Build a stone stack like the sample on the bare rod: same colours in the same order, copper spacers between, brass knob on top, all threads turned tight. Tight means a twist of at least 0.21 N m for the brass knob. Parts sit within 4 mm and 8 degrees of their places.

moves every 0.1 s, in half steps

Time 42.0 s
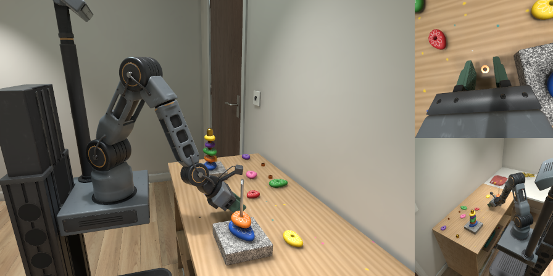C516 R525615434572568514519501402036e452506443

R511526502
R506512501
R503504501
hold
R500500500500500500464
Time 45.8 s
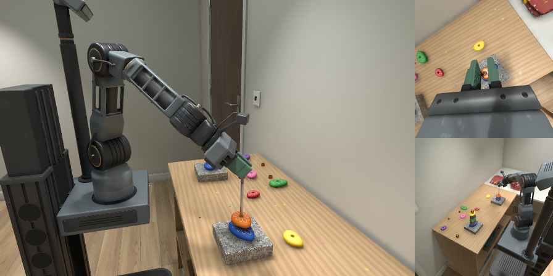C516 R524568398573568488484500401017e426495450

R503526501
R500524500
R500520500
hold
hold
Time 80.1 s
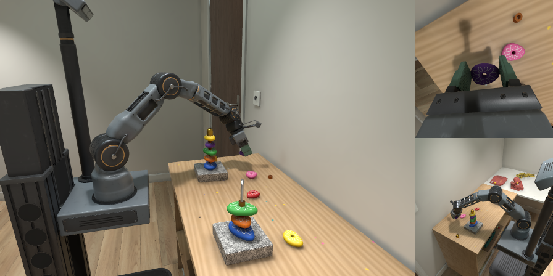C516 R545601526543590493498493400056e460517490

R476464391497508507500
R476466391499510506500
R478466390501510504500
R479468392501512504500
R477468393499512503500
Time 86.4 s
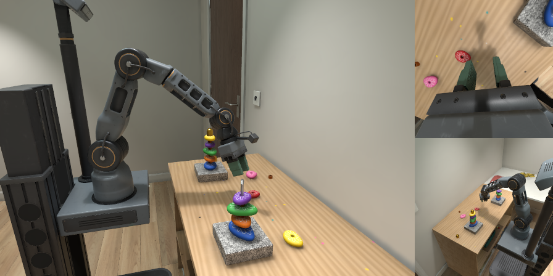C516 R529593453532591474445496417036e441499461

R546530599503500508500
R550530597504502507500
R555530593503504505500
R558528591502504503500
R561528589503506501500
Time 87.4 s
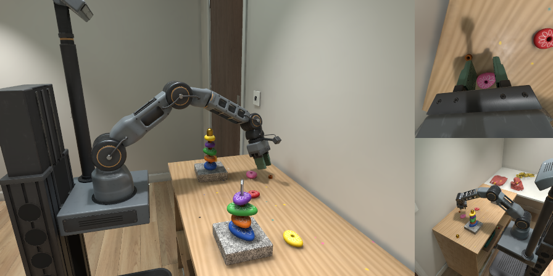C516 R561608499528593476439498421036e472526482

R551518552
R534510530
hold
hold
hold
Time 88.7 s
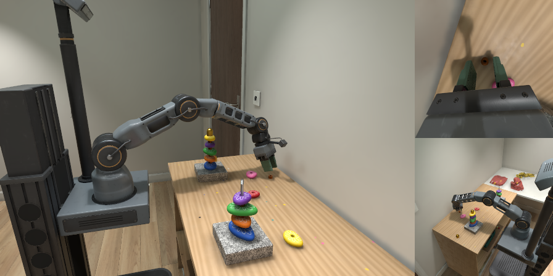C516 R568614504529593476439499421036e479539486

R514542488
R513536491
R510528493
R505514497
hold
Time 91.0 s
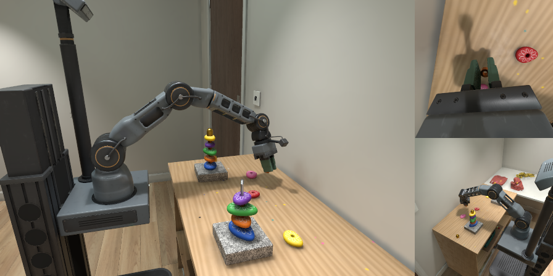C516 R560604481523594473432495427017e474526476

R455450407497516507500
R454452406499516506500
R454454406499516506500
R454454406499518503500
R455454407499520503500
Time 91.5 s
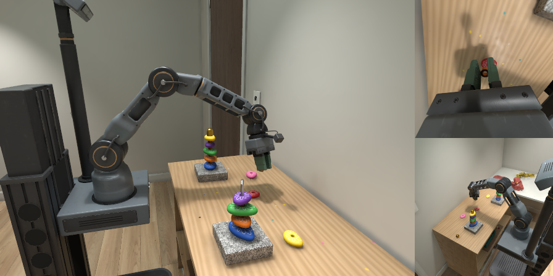C516 R549591457515594470422493438017e464513466

R454456406498520501500
R456458404500520500500
R454458406500520500500
R454458406499522498500
R456458404499522498500
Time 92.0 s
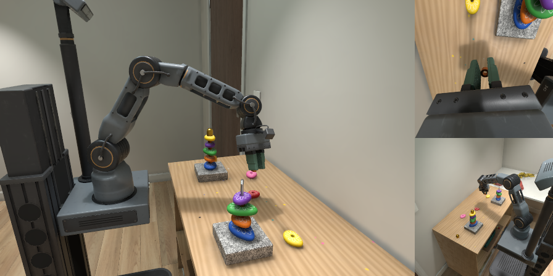C516 R537580432510594467412493454017e453505457

R455458403498522497500
R455458403499524496500
R454460406499524496500
R455460407498524494500
R457462409497524495500
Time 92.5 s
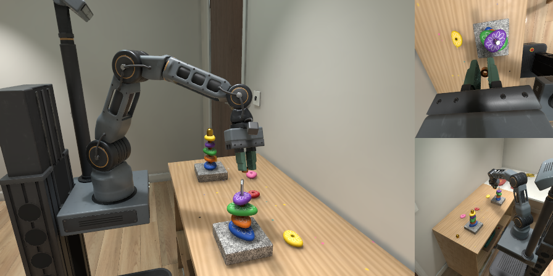C516 R525570407507593465404497473017e444501450

R466468427497520495500
R476478446497514495500
R488488472
hold
hold
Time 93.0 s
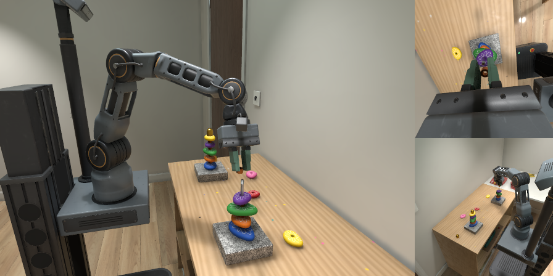C516 R520566398506593463402499482017e441500448

hold
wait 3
R506504491
R511508483
R509518485
R503524493
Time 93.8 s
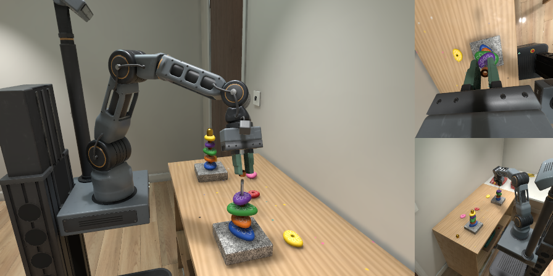C516 R522568395506593463402499482017e443501447

R500524500
R501524502
R501522502
R500518500
R500510500
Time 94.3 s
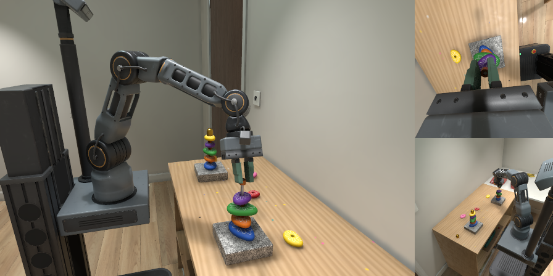C516 R522573395507593463402500482017e444501446

R500510500501500502500
hold
hold
R500504500
R499500498
R499498498
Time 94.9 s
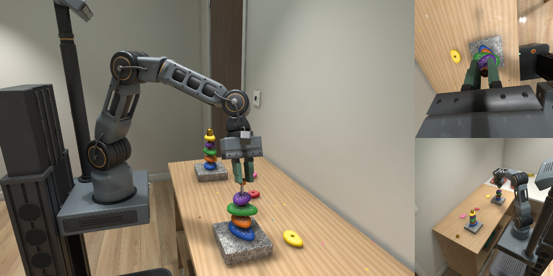C516 R522573395506593463402499482017e444501446

hold
R500504500
R500510500
hold
hold
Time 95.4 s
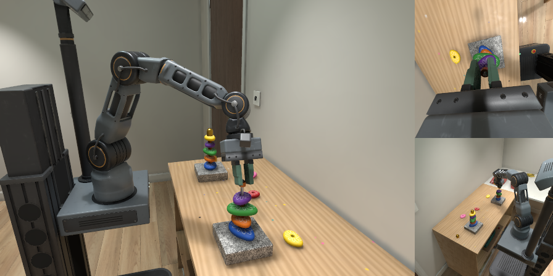C516 R522574395506593463402499482017e444502446

hold
R500512500
R500524500
R500530500
R500524500
R500520500
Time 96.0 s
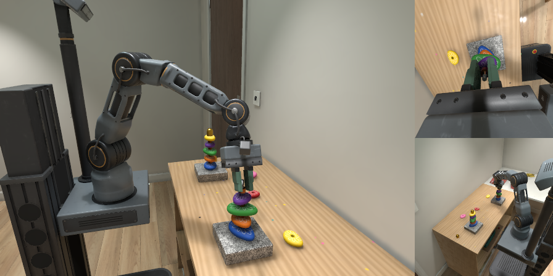C516 R522579395506593463402499481017e446502445

R500516500
hold
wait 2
R500504500500500500515
hold
hold
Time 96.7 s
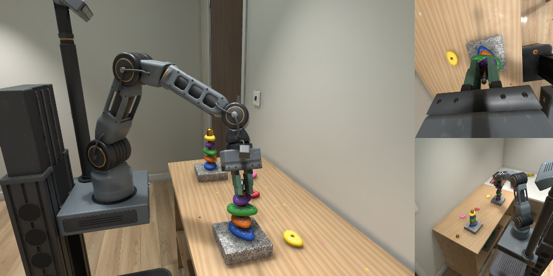C516 R522581395506593463402499481018e446503445

hold
hold
hold
R499494510
R499488527
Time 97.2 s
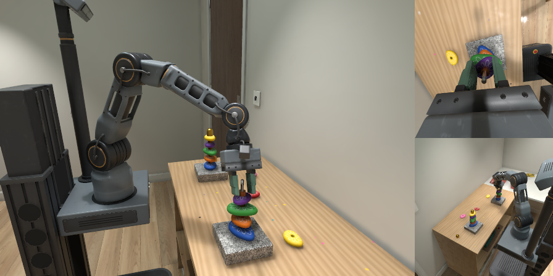C516 R522581397506593463402499481032e446503445

R504486553
R516488576
R538502580501500502533
R560526566501498502500
R576550539501494502500
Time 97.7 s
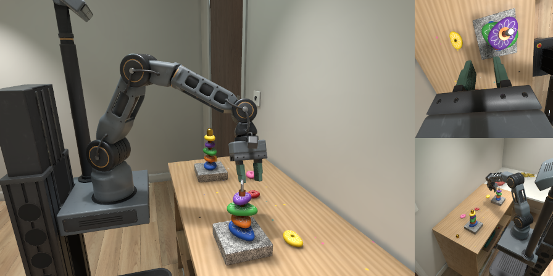C516 R531582414506593463402499481042e449503450

R580564512501490502500
R578570491501490502500
R576574476501490502500
R569574464500492500500
R565574457501494497500
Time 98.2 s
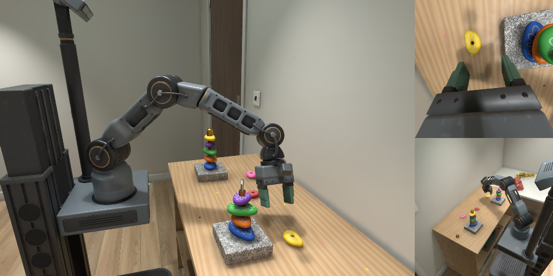C516 R550601409507593464404497473065e469519446

R555566459499496496500
R540550466
R523530477498498497500
R511512488
hold
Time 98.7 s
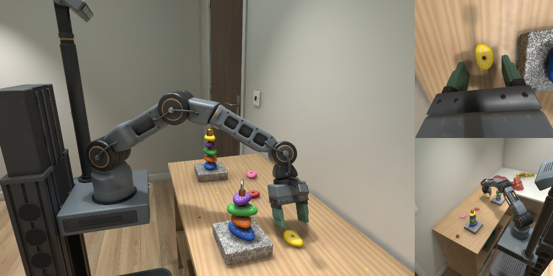C516 R558610404510593464404499471065e477531442

hold
R499500498
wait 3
R503516493
R503530486
R504542481
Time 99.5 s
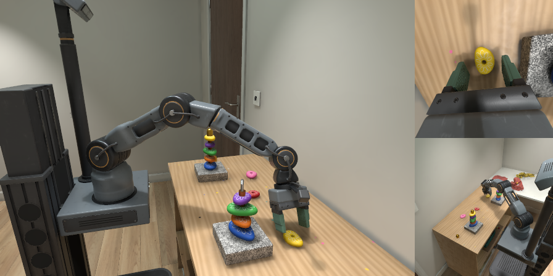C516 R558614402510593464404499471065e478533441

R504542481
R505536485
R505526489
R501512494
R501506497
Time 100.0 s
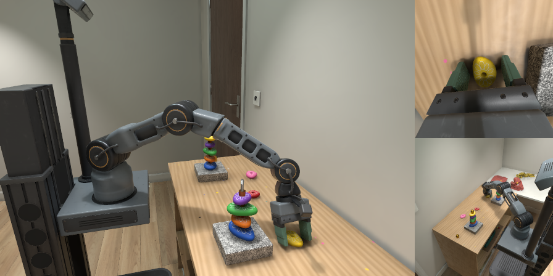C516 R559621399510593464404499471065e480538439

hold
R500500500500500500460
R500500500500500500460
R500498500500500500460
R500500500500500500460
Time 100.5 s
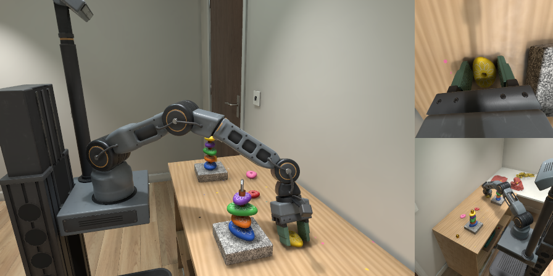C516 R559621399510593464404499471051e480538439

R500500500500500500460
R500500500500500500490
R500500500500500500490
R500500500500500500490
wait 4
R497480502
R494458506
R487430513501498497500
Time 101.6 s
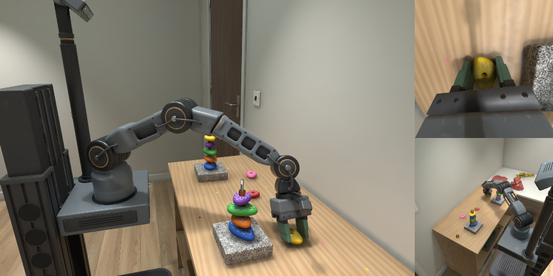C516 R558617399510593464404499471044e479536440

R477414520501494497500
R469404525500492500500
R464402529500492500500
R460406526500492500500
R454406525500492500500
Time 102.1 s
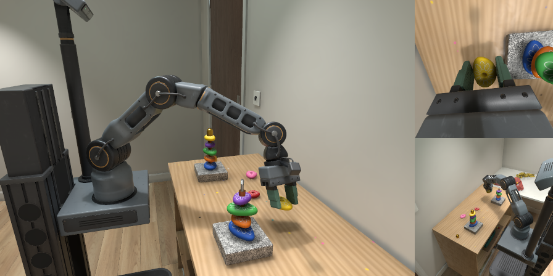C516 R551593405514592464406501465044e467517444

R448410523500492500500
R443412519499494498500
R434418512499496498500
R426426504
R417442490501502502500
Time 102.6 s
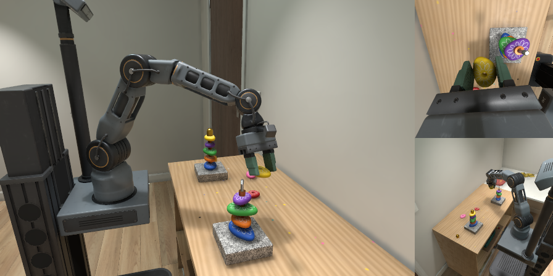C516 R535572409517592464408502461044e448502450

R415458480502504503500
R429480475502506506500
R449494476502508506500
R473502484
hold
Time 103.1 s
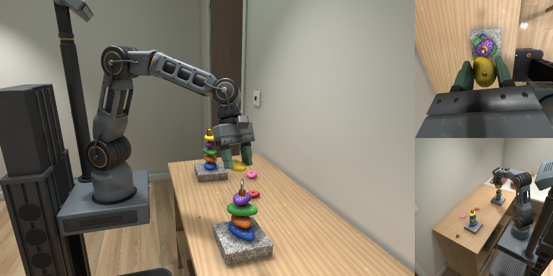C516 R519566404512593465406499465044e436498451

hold
hold
hold
hold
hold
R506498484
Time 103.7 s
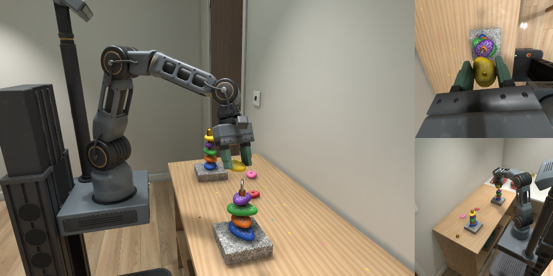C516 R519566404512593465406499465044e436498451

R512500468
R515504461
R515508464
R509512477
R504520488
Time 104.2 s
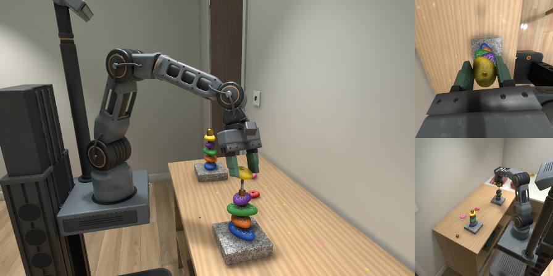C516 R522568396512593465406499465044e441500447

R499526496
R501530497
R502532499
R501532502
R499528503
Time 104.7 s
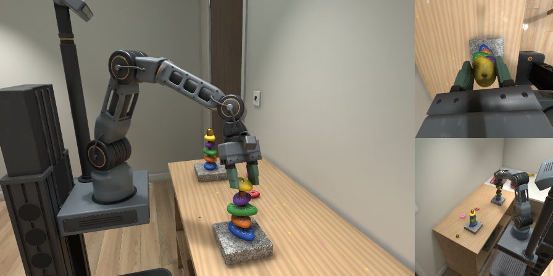C516 R522576396512593465406499465044e443501446

R500520500
R500510500
hold
hold
R500502500500500500515
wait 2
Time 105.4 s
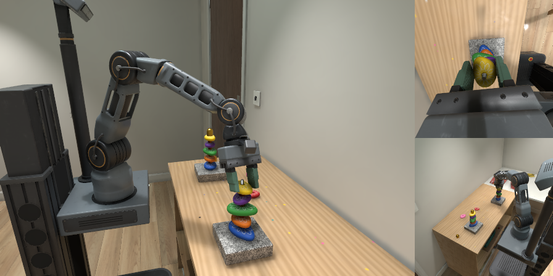C516 R522578396512593465406499465044e444501446

hold
hold
hold
R495496511
R490488528
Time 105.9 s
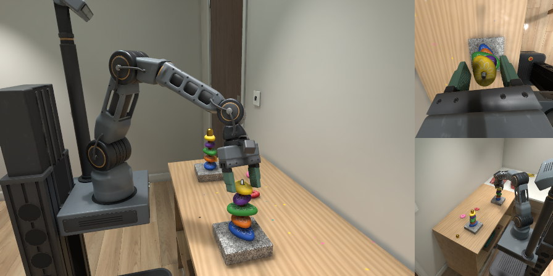C516 R522578397512593465406499465059e443501446

R486474555
R486464581
R499464597500498500488
R521474604502492499500
R542488604503488498500
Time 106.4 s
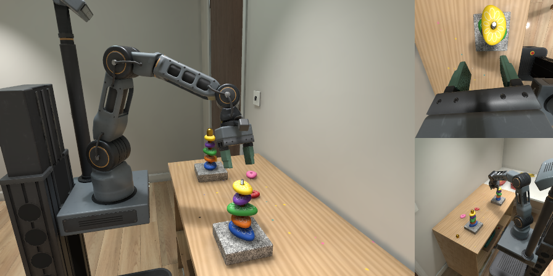C516 R523570419514593465408500462059e436497454

R553502602505486497500
R562510601507486496500
R565514598508490494500
R565518598511492495500
R562522598511494495500
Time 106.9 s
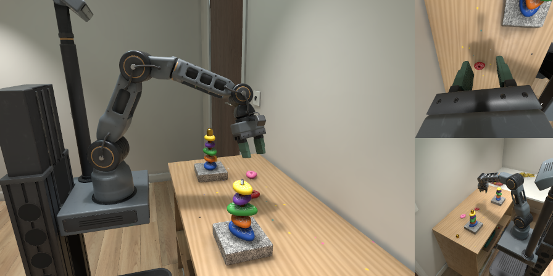C516 R538573445521594473412506453047e445501459

R555524598511494495500
R550528601512494497500
R542530607512494499500
R533532608512494499500
R521532608512496499500
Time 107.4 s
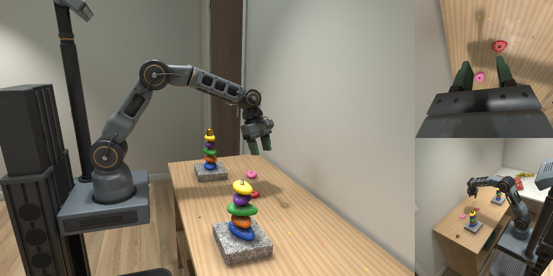C516 R549581472523596483414512450047e457507466

R512534609510496501500
R502536609509494503500
R491536609511494505500
R480534607509496506500
R471534605509496506500
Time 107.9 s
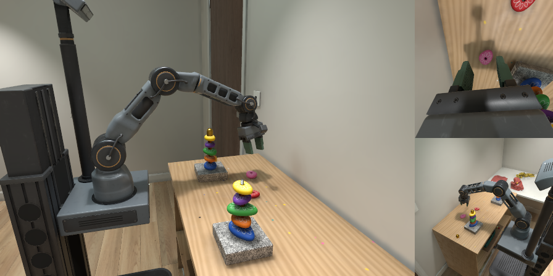C516 R547590500520598491416512448047e462513476

R463536604508494509500
R455536599507494510500
R450534598507494510500
R443534595507496510500
R438534591505496511500
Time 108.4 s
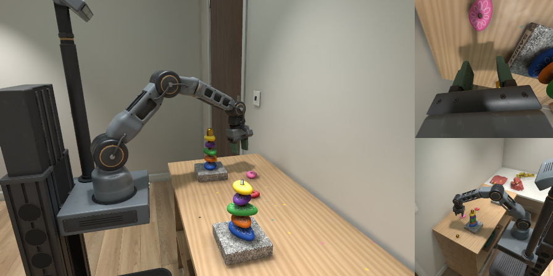C516 R535599526512599497417508445047e461517487

R436532588504494509500
R430532587504494509500
R426530585502496511500
R426530580502494511500
R425530578501490509500
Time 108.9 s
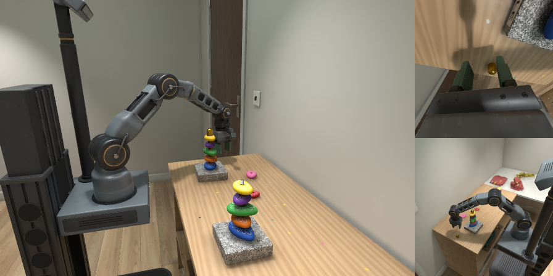C516 R518607546504600499419503441047e457520497

R431524567500488507500
R447518550499490506500
R465512530499492503500
hold
R497500502
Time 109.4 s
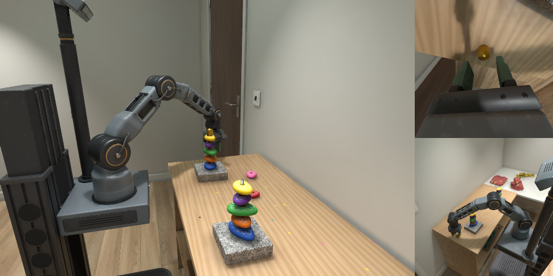C516 R506611557500600499424499435047e454522503

hold
hold
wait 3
R503514498
R504530495
R506542494
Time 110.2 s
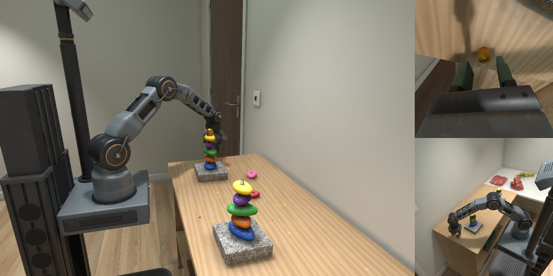C516 R507614557500600499424500435047e455523504

R504544492
R504536495
R502526496
R502514499
hold
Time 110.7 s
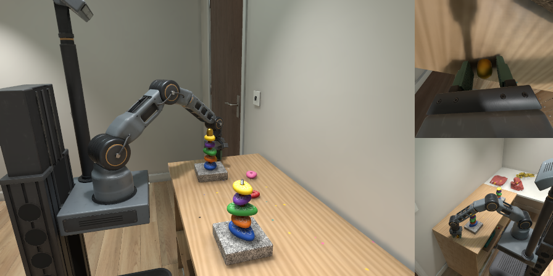C516 R507622556500600499424499435047e457526505

hold
R500498500501500502460
R500498500501500502460
R500500500500500500460
R500500500500500500460
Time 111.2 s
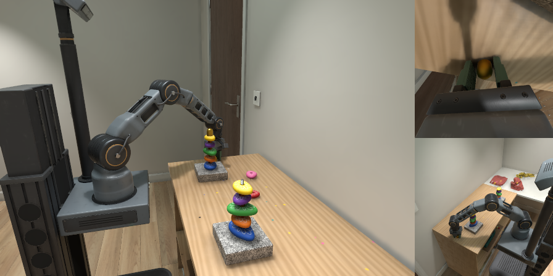C516 R507622556500600499424499435032e457526505

hold
hold
hold
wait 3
R506482494
R513462484
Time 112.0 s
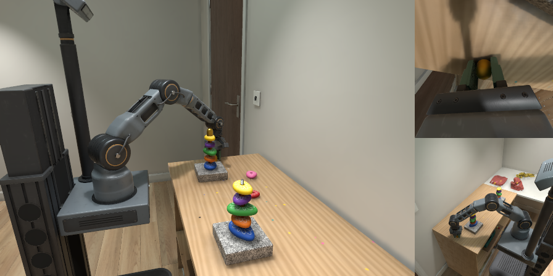C516 R508620555499600499424499435028e457526505

R532446465
R547442445499502498500
R559444430501506497500
R559452423502510496500
R559458418
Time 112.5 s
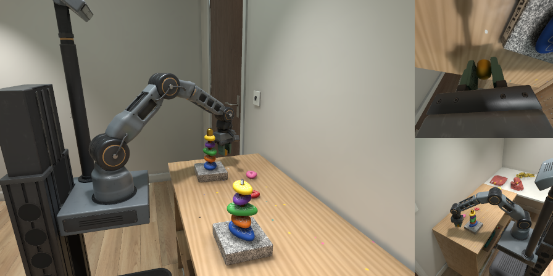C516 R521606539501600501421501439028e459519495

R558460414501502497500
R554462411499498498500
R550464409499496498500
R546466407499496498500
R543466405499496498500
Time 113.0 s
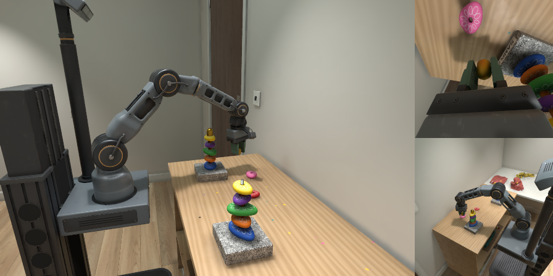C516 R534597515502600501422502437028e461515483

R537468404499496498500
R530468401500496500500
R524466398498496501500
R517468398498496501500
R508468399498496501500
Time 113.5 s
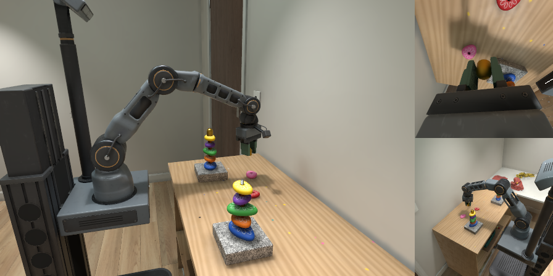C516 R541589492502600500425502434028e461512472

R499468397498496501500
R491468396
R485470397498496504500
R478470397
R474470399498496504500
